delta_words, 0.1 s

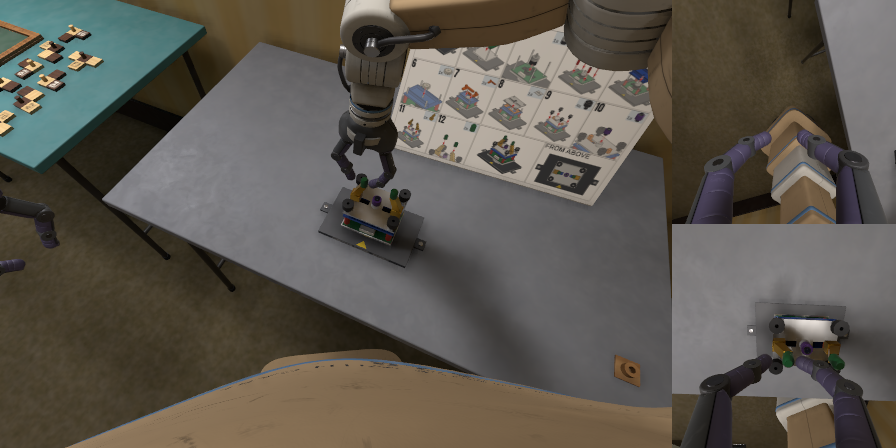R 49 466 365, 0 100 0, 91 0 -42, 26, tips 0 -22 146, 0 21 146. L -419 401 186, 0 100 0, 67 0 74, 29, tips 0 23 146, 0 -22 146. Base. Head -5 60. Camera 619, 0 87 50, 100 0 0

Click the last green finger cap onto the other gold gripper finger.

R right 1 up 7 tipaway 0 close 1t500500500i500500500 L right 0 open 1t500500500i500500500 B500500500
